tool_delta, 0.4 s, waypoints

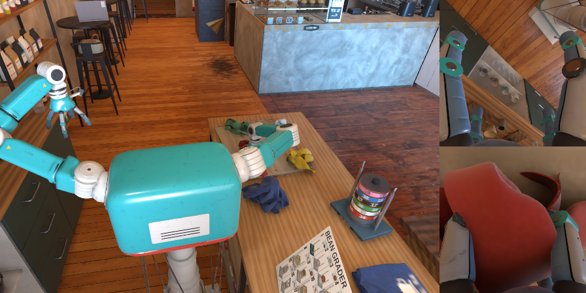R 208 1047 1309, 0 100 0, -48 0 -88, 36, tips 0 -24 121, 25 0 122, 0 25 122, -25 0 122. L -578 611 969, 0 100 0, 98 0 22, 126, tips 0 73 123, 73 0 123, 0 -73 123, -73 0 123. Base. Camera 1073, 1 59 81, 100 -2 0

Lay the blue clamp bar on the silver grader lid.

R519515435500501501486t500528483i461500472m500461471r539500471 L500500500500500500500 B500500500
